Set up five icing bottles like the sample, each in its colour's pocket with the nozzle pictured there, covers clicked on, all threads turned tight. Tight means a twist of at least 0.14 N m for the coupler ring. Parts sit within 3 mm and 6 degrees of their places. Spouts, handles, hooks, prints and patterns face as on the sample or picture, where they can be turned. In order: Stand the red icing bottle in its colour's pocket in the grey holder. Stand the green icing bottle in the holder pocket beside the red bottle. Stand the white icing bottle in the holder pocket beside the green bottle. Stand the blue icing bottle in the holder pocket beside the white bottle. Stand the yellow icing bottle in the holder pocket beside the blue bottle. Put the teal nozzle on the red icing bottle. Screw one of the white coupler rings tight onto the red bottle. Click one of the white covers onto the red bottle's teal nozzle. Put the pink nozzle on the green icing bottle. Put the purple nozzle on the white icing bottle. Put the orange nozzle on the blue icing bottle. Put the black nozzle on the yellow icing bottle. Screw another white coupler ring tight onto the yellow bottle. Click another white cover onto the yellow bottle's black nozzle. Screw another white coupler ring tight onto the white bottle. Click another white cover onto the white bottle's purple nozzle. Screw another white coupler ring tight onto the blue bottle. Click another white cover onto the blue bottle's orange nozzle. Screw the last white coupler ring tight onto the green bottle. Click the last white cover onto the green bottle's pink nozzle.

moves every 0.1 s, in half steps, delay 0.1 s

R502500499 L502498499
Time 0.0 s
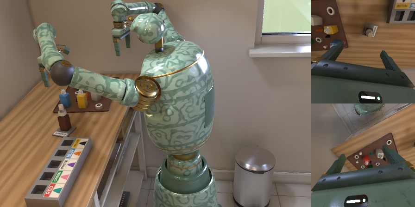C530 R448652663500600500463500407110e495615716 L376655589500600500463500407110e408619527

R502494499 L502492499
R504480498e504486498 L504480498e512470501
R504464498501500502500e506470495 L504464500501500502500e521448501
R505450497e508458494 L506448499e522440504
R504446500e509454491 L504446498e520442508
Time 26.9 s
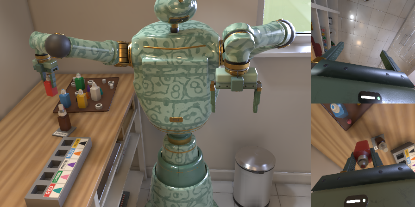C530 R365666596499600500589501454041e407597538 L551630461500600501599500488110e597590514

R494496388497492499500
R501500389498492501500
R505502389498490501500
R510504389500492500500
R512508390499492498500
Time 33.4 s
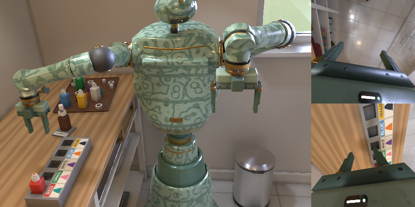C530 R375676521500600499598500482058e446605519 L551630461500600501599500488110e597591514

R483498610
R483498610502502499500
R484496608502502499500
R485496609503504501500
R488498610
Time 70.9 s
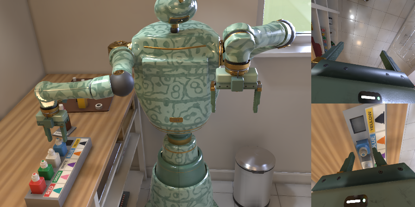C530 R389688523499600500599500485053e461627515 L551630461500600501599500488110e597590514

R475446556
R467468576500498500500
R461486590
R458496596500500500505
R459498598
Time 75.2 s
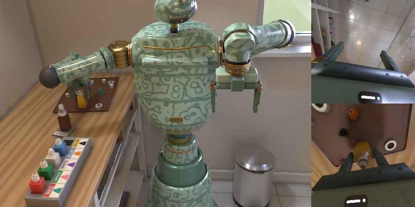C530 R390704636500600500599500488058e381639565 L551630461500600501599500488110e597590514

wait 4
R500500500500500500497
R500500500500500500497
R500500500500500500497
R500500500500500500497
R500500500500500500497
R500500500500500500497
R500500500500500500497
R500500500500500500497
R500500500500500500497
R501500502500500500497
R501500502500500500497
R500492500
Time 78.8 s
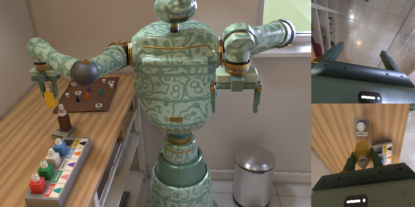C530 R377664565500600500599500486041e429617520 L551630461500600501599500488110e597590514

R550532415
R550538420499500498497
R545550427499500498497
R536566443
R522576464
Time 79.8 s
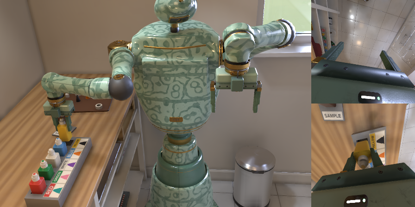C530 R392689540500600500599500486041e460631515 L551630461500600501599500488110e597590514

hold
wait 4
R498508501
R496518502
R496522502
R498524501
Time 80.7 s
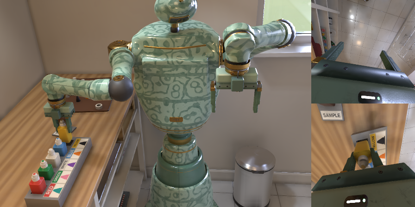C530 R391692540500600500599500486041e460634515 L551630461500600501599500488110e597590514

R501528502
R501528502
R500530500
R500524500
R501516502
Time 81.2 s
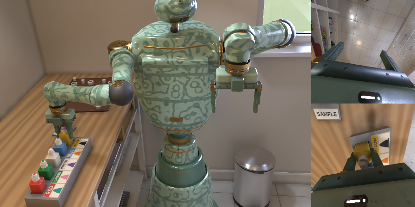C530 R391700539500600500599500486041e460638516 L551630461500600501599500488110e597590514

R501510502498500501512
hold
hold
hold
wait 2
R498486501
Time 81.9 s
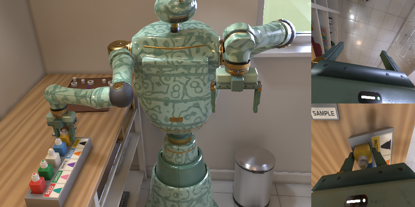C530 R391702540499600500599500486053e460639516 L551630461500600501599500488110e597590514

R498468501
R501442502
R498422505
R490418519
R480424535502502499500
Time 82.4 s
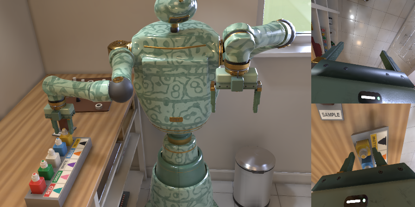C530 R391690540499600499599501486053e460632515 L551630461500600501599500488110e597590514

R471448556502506499500
R460472575500508500500
R452490586500508500500
R449498592500508500484
R447500598500510500500
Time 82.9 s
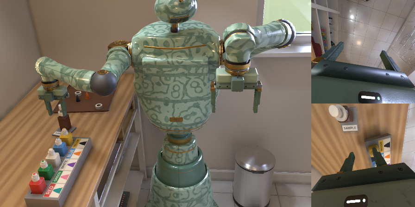C530 R383678556500600500598500481053e443626516 L551630461500600501599500488110e597590514

R448502599501510502500
R453502599501510502500
R457504599500508500500
R465506602500510500500
R474508606501510502500
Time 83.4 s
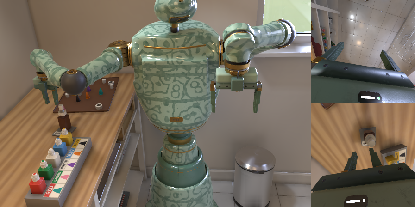C530 R370679583500600499596499472037e414628526 L551630461500600501599500488110e597590514

R487512608503510501500
R498514609503512501500
R513516608501512502500
R527518603501510502500
R538522600500510500500
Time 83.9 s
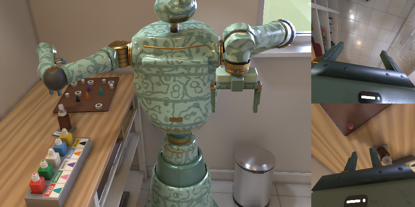C530 R368682612500600499593500462037e392631544 L551630461500600501599500488110e597590514

R547524595502510499500
R557524592503510501500
R563524587503510501500
R566524583500510500500
R568524582500510500500
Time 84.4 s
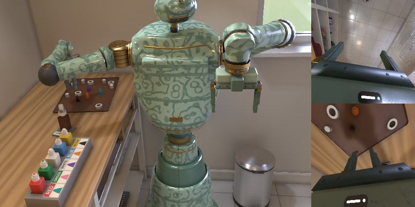C530 R382688637499600500589500454037e381636565 L551630461500600501599500488110e597590514

R569524584502510499500
R568526582502508499500
R565524581502508499500
R563524578502508499500
R554528564502508499500
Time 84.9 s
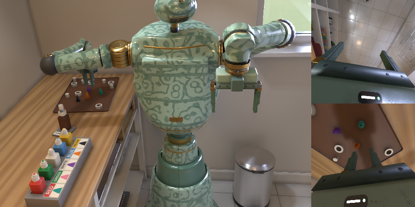C530 R400695660499600499584500446037e375634592 L551630461500600501599500488110e597590514

R538532548
R520530526501502497500
R507528510
R501518502
R500508500
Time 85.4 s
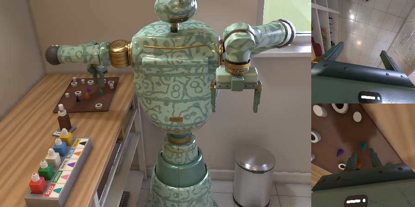C530 R409703671500600499582500443037e377631608 L551630461500600501599500488110e597590514

hold
hold
hold
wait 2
R500510500
R500522500
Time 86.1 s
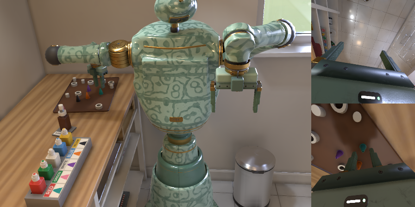C530 R409704671500600500582500443037e377631608 L551630461500600501599500488110e597590514

R498534501
R498538501
R500534500
R500522500
R502510499
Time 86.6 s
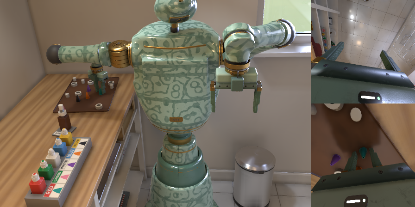C530 R409713671500600499582500443037e377631611 L551630461500600501599500488110e597590514

hold
R500500500
R498500501501502502479
hold
R503500501500500500500
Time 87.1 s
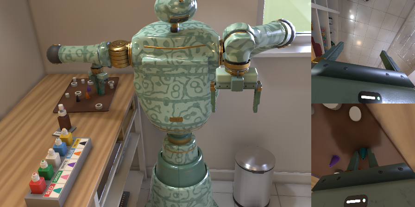C530 R409714670500600500582500443020e377631612 L551630461500600501599500488110e597590514

hold
R500500500
hold
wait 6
R500488500
R498472496
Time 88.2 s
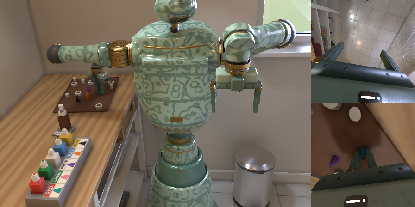C530 R409714670500600500582500443020e377631612 L551630461500600501599500488110e597590514

R488450486
R476436472
R461442451500498500500
R448456435498496501500
R441464425497496499500
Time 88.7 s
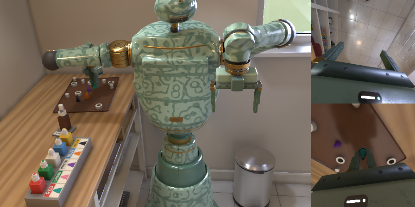C530 R402700662500600501583501444020e375633598 L551630461500600501599500488110e597590514

R436468421
R433468420498498501500
R435468419498496501500
R434466417
R437468418498498501500
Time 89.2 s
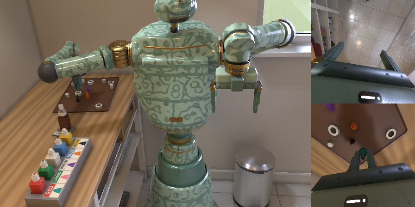C530 R385691641500600501584500446020e379635571 L551630461500600501599500488110e597590514

R439470414498496501500
R445470411
R450472409498496501500
R455474404
R464476401498498501500
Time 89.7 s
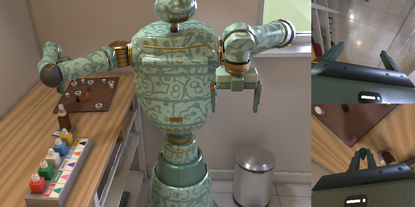C530 R369683617500600501586500448020e389630549 L551630461500600501599500488110e597590514

R470478399498496501500
R479482398
R484484396500496500500
R493488395
R499490394497498499500
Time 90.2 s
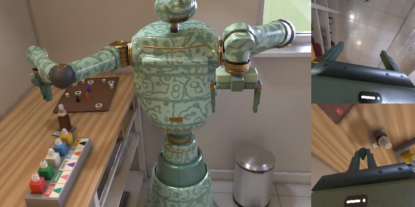C530 R362678589500600501587501451020e405625532 L551630461500600501599500488110e597590514

R507494393497496499500
R512496394
R516496397500498500500
R520498395500496500500
R521500397497496499500
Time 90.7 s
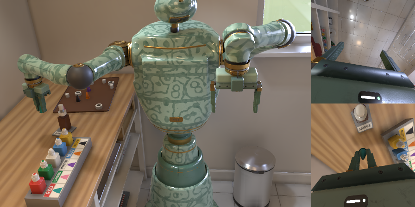C530 R365677560500600501588501453020e424621521 L551630461500600501599500488110e597590514

R521498397
R520498395498498501500
R521500397500496500500
R522498396
R521498394497498499500
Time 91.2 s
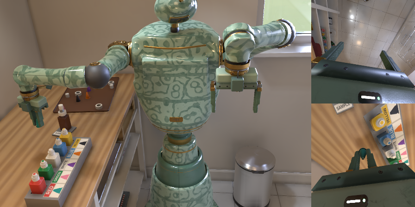C530 R371677528500600501590501456020e443619516 L551630461500600501599500488110e597590514

R521498397497496499500
R521498397
R521500397498498501500
R521500397498496501500
R520498395
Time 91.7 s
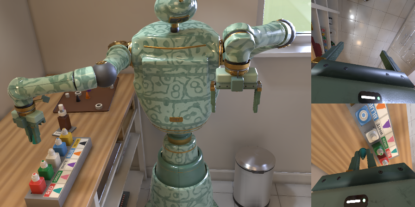C530 R375677502499600500591501458020e447618516 L551630461500600501599500488110e597590514

R519498398499498498500
R518498405499496498500
R515502416
R512514433
R508526451
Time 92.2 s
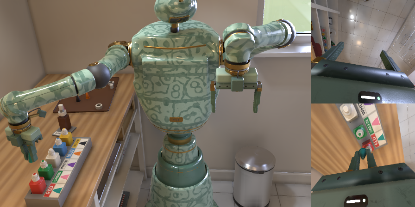C530 R380677475500600501592501460020e441619517 L551630461500600501599500488110e597590514

R504530473497498499500
R500526491
R497516499
hold
R499502503
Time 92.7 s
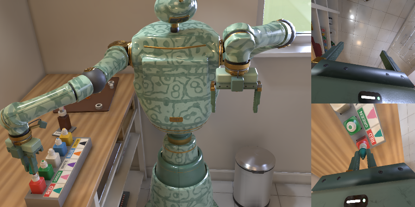C530 R381684470500600500592500461020e436624517 L551630461500600501599500488110e597590514

hold
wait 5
R501496502
hold
hold
hold
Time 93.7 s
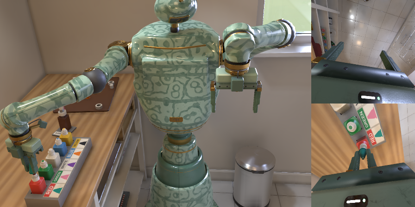C530 R381684470500600500592500461020e436624517 L551630461500600501599500488110e597590514

R501506502
R504512503
R504514503
R503514501
R501512502
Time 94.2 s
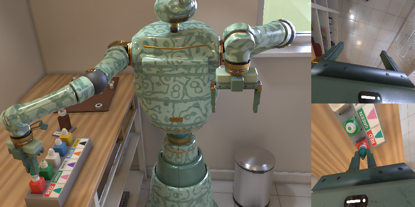C530 R381686470500600500592500461020e437625517 L551630461500600501599500488110e597590514

R501510502
R501506502
R500504500500500500513
hold
hold
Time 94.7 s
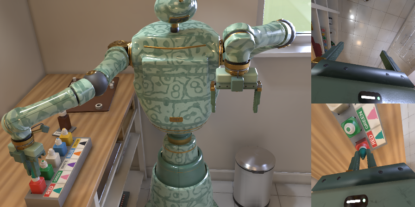C530 R381689470500600500592500461034e437627517 L551630461500600501599500488110e597590514

hold
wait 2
R501484502
R499468503
R498446510
R496430522
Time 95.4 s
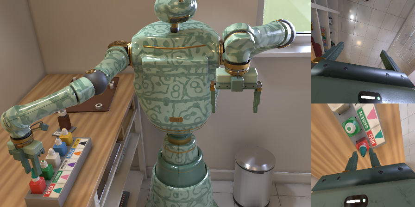C530 R381684471500600500592500461033e438623517 L551630461500600501599500488110e597590514

R495436546500498500500
R491454570
R487476588501496502500e540472499
R486494598501494502500e533484499
R485502605e526498498
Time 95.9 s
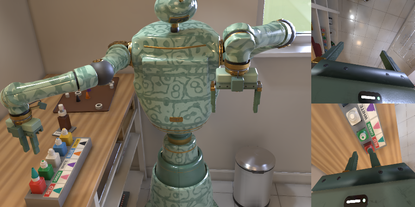C530 R379672487499600499593500463033e447615516 L551630461500600501599500488110e597590514

R484504608502496499500
R483502610502494499500
R483504610503494501519
R483504610503496501500
R483504610502496499500
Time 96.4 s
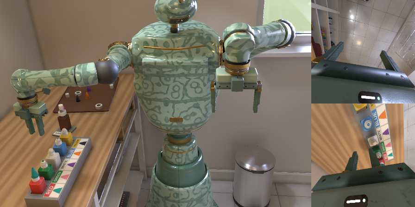C530 R376672513500600499594500467038e449616516 L551630461500600501599500488110e597590514

R483504610502496499500
R481504611503494501500
R483504610
R485504609501496502500
R485504609500494500500
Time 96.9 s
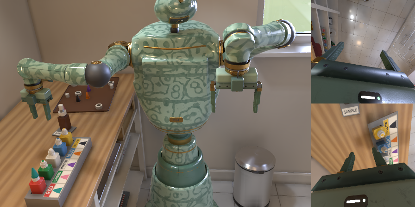C530 R372673546500600499596500472052e437619517 L551630461500600501599500488110e597590514

R485506609502494499500
R487508608503496501500
R489508609503496501500
R494510609500496500500
R494512609500496500500
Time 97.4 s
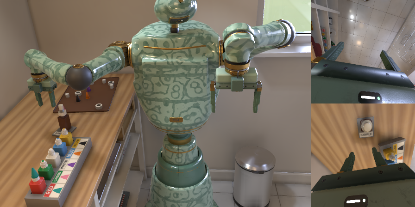C530 R369675572500600500597500476052e421622522 L551630461500600501599500488110e597590514

R496514608503496501500
R499516606503494501500
R502518607
R502520607500496500500
R505522608500494500500
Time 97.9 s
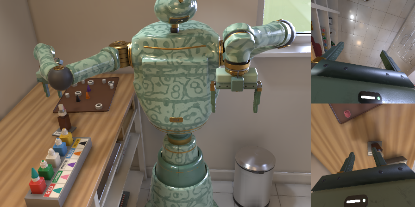C530 R369679602500600500598500480052e400628536 L551630461500600501599500488110e597590514

R506522607
R510524605501496502500
R511526603501496502500
R512528604503496501500
R512528604503496501500
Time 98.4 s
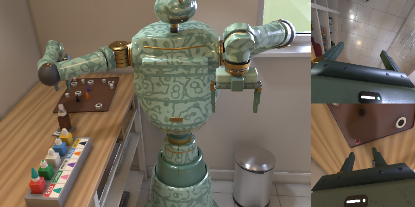C530 R371686630500600499599500485052e383633559 L551630461500600501599500488110e597590514

R511528603502494499500
R512528602
R512526602501496502500
R510528596501496502500
R508534579503496501500
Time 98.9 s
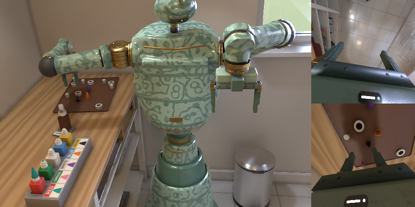C530 R375694661500600499599500490052e375634592 L551630461500600501599500488110e597590514

R506540555
R502536530
R498530510
R498518501
R500508500
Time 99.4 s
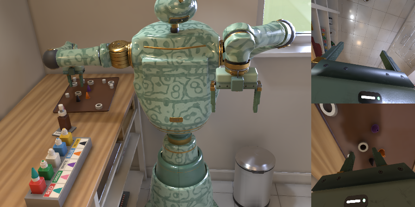C530 R377703672500600500600500491052e376633601 L551630461500600501599500488110e597590514

hold
hold
hold
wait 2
R500512500
R499526498
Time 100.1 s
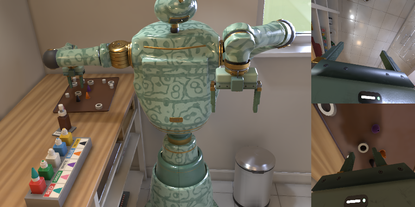C530 R377704672500600500600500491052e376633601 L551630461500600501599500488110e597590514

R499536498
R500542500
R500536500
R500524500
R500512500
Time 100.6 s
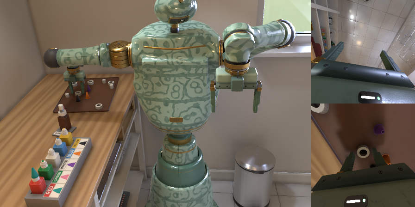C530 R376713672500600500600500491052e376633604 L551630461500600501599500488110e597590514

hold
hold
R501498502500500500478
hold
hold
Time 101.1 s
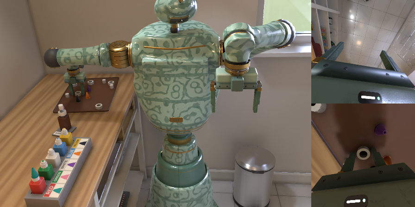C530 R376715672500600500600500491035e376633604 L551630461500600501599500488110e597590514

hold
R500500500500500500495
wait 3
R502486499
R501470497500498500500
R498450483500494500500
R497436463500488500500
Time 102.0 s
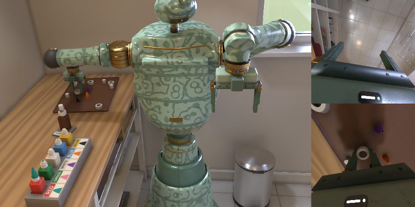C530 R376708670500600500600500493035e376633600 L551630461500600501599500488110e597590514

R494440437498478501500
R491450417497472499500
R489460406499468498500
R489462402499466498500
R488462400498466501500
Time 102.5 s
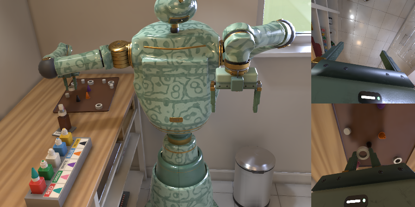C530 R374696651500600501599500516035e376635581 L551630461500600501599500488110e597590514

R488464400498466501500
R488464400497464499500
R489464397497464499500
R491464396497466499500
R494466397499466498500
